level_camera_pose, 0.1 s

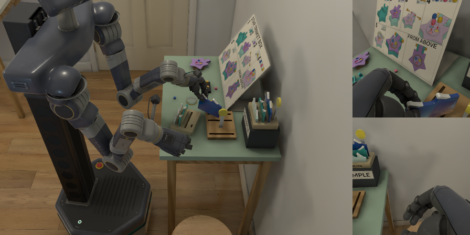R 26 912 771, 19 84 50, 92 2 -39, 13, tips 15 33 125, 23 61 125, 7 61 125, -10 40 66, -22 39 60. L 127 978 1078, 39 90 -22, -47 -1 -88, 2, tips 15 -38 124, 24 -54 125, 6 -55 125, -10 -41 57, -22 -41 51. Base. Camera 1103, 1 71 70, 100 -1 0
R506728443519584550592502461013t500500500i500500500m500500500r500500500l500500500 L532745519539590478453499412002t500500500i500500500m500500500r500500500l500500500 B500500500

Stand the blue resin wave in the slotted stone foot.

Rr500499499 L530744521533590473440498420000t502479492i497510495m500509496r500499499
